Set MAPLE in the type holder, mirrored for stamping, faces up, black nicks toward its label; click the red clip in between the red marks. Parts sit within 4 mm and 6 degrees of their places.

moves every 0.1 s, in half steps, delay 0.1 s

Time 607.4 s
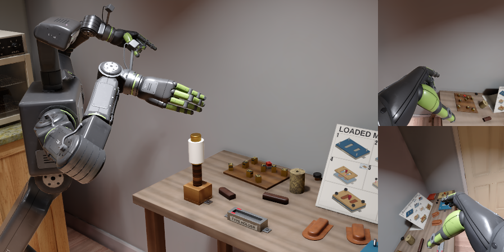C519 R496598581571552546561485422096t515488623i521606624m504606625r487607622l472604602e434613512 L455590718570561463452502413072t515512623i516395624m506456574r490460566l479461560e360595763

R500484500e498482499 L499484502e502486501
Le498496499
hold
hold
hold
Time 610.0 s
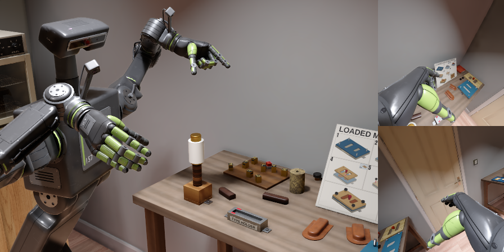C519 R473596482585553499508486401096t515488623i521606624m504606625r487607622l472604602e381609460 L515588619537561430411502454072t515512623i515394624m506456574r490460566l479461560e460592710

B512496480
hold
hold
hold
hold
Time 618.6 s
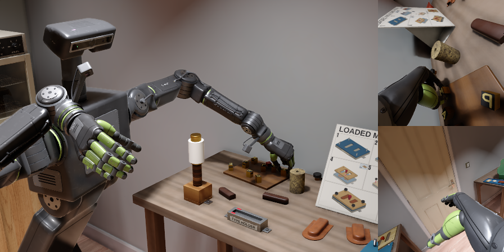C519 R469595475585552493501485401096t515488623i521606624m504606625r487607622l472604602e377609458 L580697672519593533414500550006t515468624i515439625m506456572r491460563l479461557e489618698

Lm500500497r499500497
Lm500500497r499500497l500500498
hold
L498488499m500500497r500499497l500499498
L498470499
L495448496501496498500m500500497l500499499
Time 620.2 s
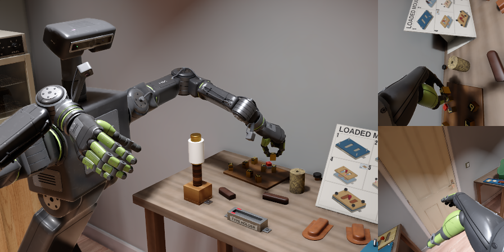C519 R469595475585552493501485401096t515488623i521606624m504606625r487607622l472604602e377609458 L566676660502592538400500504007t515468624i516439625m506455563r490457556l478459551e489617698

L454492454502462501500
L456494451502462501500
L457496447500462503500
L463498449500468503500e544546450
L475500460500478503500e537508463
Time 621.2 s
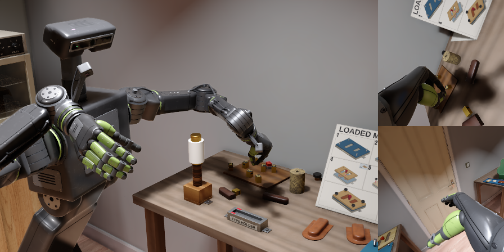C519 R469595475585552493501485401096t515488623i521606624m504606625r487607622l472604602e377608458 L549674638482592535411500454000t515459622i517448623m506456565r490458558l478459553e508627681

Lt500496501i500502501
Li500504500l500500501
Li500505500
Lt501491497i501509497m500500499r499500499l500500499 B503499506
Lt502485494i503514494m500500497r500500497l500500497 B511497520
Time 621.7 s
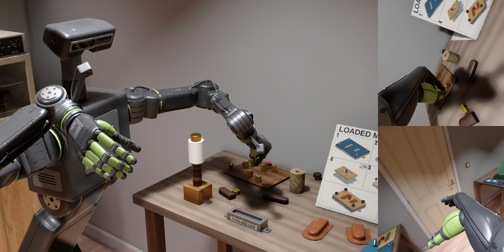C519 R469595475585552493501485401096t515488623i521606624m504606625r487607622l472604602e377608458 L548674637481592534413500451000t515459625i516446626m506456574r491460566l479461559e509624680

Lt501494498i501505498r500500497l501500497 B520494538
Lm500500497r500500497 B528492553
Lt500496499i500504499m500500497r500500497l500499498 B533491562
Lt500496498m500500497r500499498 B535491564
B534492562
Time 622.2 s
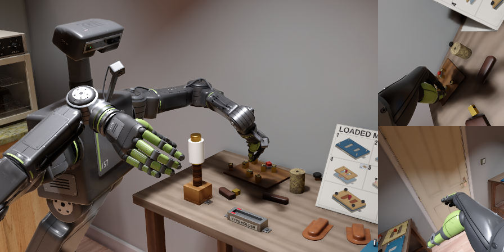C519 R494595476585552506516485402096t515488623i521606624m504606625r487607622l472604602e406608446 L548673649476592531421500439000t515458625i517447626m506456570r490460562l479460556e503624685

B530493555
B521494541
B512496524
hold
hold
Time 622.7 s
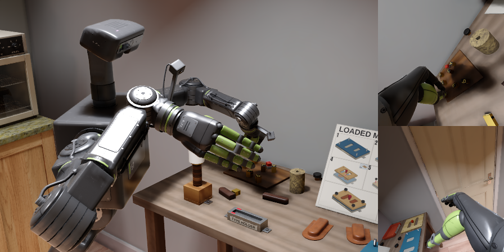C519 R524596483582553521533486407096t515488623i521606624m504606625r487607622l472604602e442608438 L546674663471592526433500426000t514458624i517447626m506456568r490459561l479460555e494624691

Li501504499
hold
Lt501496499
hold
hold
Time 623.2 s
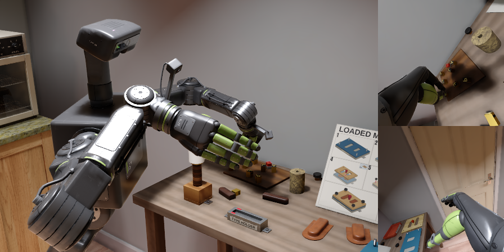C519 R523595483583552521533485407096t515488623i521606624m504606625r487607622l472604602e442608438 L545674663471592526433500426000t515458624i517447626m506456568r490459561l479460555e495624691

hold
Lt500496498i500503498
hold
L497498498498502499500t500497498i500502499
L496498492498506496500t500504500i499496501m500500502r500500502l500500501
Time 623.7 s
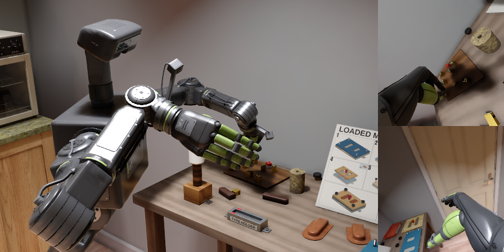C519 R523595483583552521533485407096t515488623i521606624m504606625r487607622l472604602e442608438 L545674663471592526433500426000t515459624i517447625m506456568r490459561l479460555e495624691

L491498489495510494500t500513501i499487501m500500505l500500502
L488496489490516490500t500517500i498484500m500500506
L489496492485522487500t500513500m500500502r500500502l500500502
L490496493483526485500m500500502
L492496494483528485500r500500502
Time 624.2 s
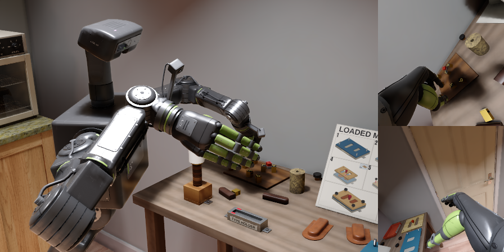C519 R523595483583552521533485407096t515488623i521606624m504606625r487607622l472604602e442608438 L544674660481596522424500435014t514474624i515433626m506456573r490459563l478460557e489623694

L492496494481530486500t501500500r500500502l500500501
L490498493479530488500
L490498493481530489500l501501502
L492498494480528490500l501501501
L493500493479528492500
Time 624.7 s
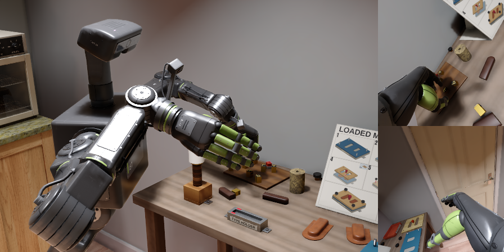C519 R523595483583552521533485407096t515488623i521606624m504606625r487607622l472604602e442608438 L543674657497600508410500457017t515475624i515430626m507456574r490459566l478460559e472618701

L493500493479530492500
L493502493477530494500
L492504494476530495500
L494508495478530496500t500499501
L496510495480530498500
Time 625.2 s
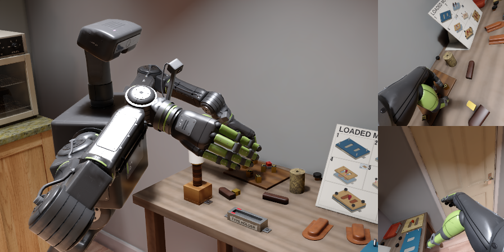C519 R523595483583552521533485407096t515488623i521606624m504606625r487607622l472604602e442608438 L541675654502599487401500484017t515475624i515430626m507456574r491459566l479461559e456613703

L496510495478530499500
L496512495477530501500
L498514496479530502500
L498514496479530502500
L498514496478532504500
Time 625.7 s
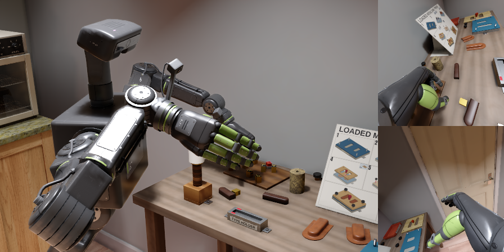C519 R523595483583552521533485407096t515488623i521606624m504606625r487607622l472604602e442608438 L540678653494594466401499514016t515474625i515430626m507456574r491459566l479461559e453612703

L500514497479532505500
L501514496481532506500
L501516496481532506500
L501516496483532507500
L501516496483532507500
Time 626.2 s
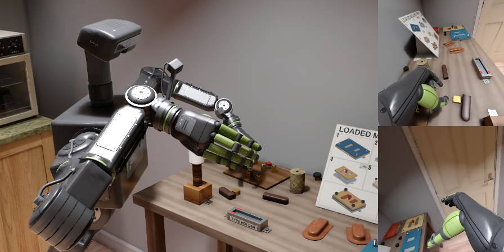C519 R523595483583552521533485407096t515488623i521606624m504606625r487607622l472604602e442608438 L540682652480587454408500540016t515474625i515430626m507456574r491459566l479461559e460616703

L501518496484532508500
L501520496486532509500
L501520496487532511500
L501518496489528509500
L501516496491524509500
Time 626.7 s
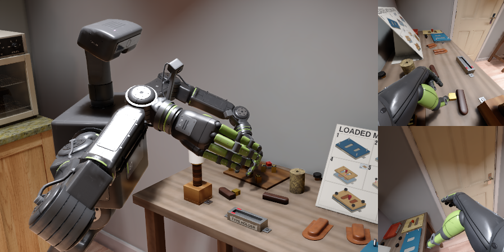C519 R523595483583552521533485407096t515488623i521606624m504606625r487607622l472604602e442608438 L540687651459577452424500565016t515474625i515430626m507456574r491459566l479461559e476621700

L498516496493520507500e547512482
L497518498496514505500e533508485
L498514499499510502500
hold
L498500499
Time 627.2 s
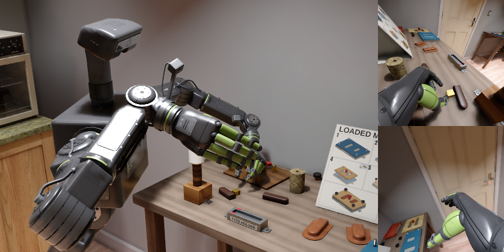C519 R523595483583552521533485407096t515488623i521606624m504606625r487607622l472604602e442608438 L540692651447572456436500577016t515474625i515430626m507456574r491459566l479461559e486625695

hold
hold
L491502489
L484506478
L479512475500498500500
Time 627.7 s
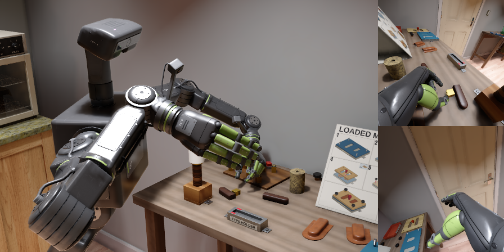C519 R523595483583552521533485407096t515488623i521606624m504606625r487607622l472604602e442608438 L539692650446572456437500577016t515474625i515430626m507456574r491459566l479461559e486625695

L479520475
L483526483
L493528493
L498524499
L498516499
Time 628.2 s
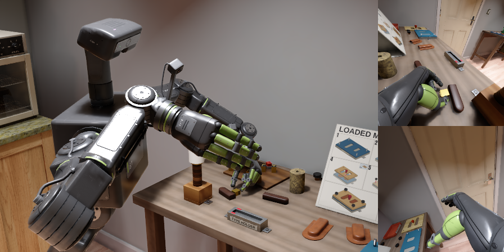C519 R523595483583552521533485407096t515488623i521606624m504606625r487607622l472604602e442608438 L535698645447572456436500577016t515474625i515430626m507456574r491459566l479461559e485627696

L497508500
hold
hold
Lt500494500i500505500
hold
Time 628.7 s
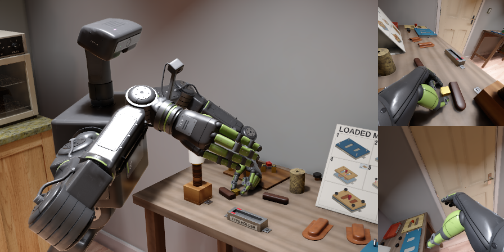C519 R523595483583552521533485407096t515488623i521606624m504606625r487607622l472604602e442608438 L535701645447572456436500577016t515474625i515430626m507456574r491459566l479461559e486628695

Lt500494500i500505500
Lt499494499i500505500
Lt500499500i501505500
Lt500493498i501507498m500500499
L498498499t501486495i502513495m500500497r499500497l500500497
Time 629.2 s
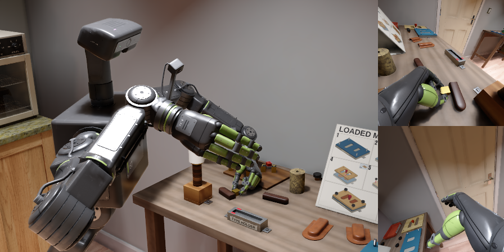C519 R523595483583552521533485407096t515488623i521606624m504606625r487607622l472604602e442608438 L535701645447572456436500577008t515469625i515436626m507456574r491459566l479461559e486628695

Lt502480493i503518493
Lm500500497r500500497
Li503519494m500500497r500500497l501499498
Lm500500497l501499498
Lm500500497r500500497l501499498
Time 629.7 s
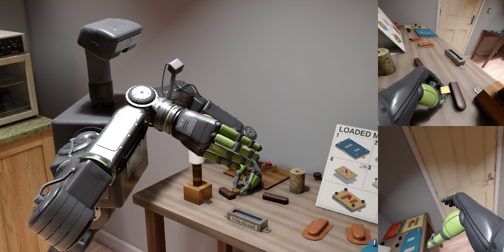C519 R523595483583553521533485407096t515488623i521606624m504606625r487607622l472604602e442608438 L535701645447572456436500577006t515467624i516437625m507456570r490460562l479460556e486628695

Lm500500497r500500497l500500498
L498494499
L498480499m500500497r500499497l500500498
L498460499
L500444497504508498500t503482493m500500497l500499498
L500434493506516492500
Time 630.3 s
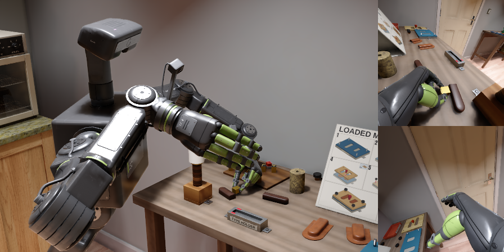C519 R523595483583553521533485407096t515488623i521606624m504606625r487607622l472604602e442608438 L535697645447572456436500577006t515467624i515437626m507456565r490459557l479460552e485626696

L501442488509522487500m500499498r499499499
L500458483512528484500
L501468478511532481500
L502472477510532480500
L500474476508530479500
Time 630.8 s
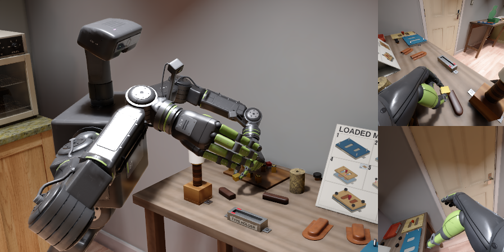C519 R523595483583552521533485407096t515488623i521606624m504606625r487607622l472604602e442608438 L536685642449582474455500589006t516467624i515437626m507455563r490458556l478459551e484623696

L500476473506530477500
L498478472505530479500e516490495
L499480470504530478500e514486495
L501482468503528475500e511490495
L499486467503528475500e512496494
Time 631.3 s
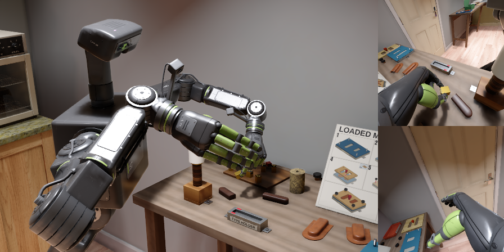C519 R523595483582553521533485407096t515488623i521606624m504606625r487607622l472604602e442609438 L537679635464593493484501599006t516467624i515437626m507455563r490458556l478459551e489620695

L499488467500528476500
L500488466499528474500
L500490466497526473500
L497492466497526473500
L499494464496526472500
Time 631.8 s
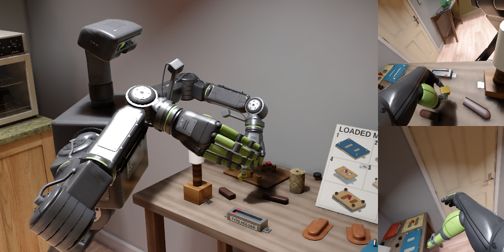C519 R523595483583553521533485407096t515488623i521606624m504606625r487607622l472604602e442608438 L538677627485599499508502600006t516467624i515437626m507455563r490458556l478459551e491620693

L499494464493526473500
L500496466490524473500
L501496464490524473500
L500498463488522472500
L499498464487522473500
